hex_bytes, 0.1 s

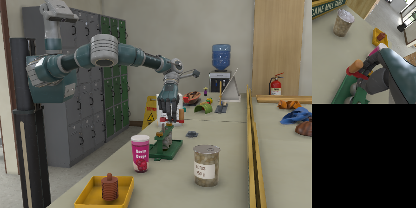R 63 270 1143, 4 100 -5, -26 -4 -97, 9, tips 15 33 124, 23 58 125, 6 58 124, -11 43 56, -22 42 51. Camera 414, 0 18 98, 100 2 0

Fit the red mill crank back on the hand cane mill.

807801816800800800FFF7FF8137F38008008007FF7F07EF800800800800800800
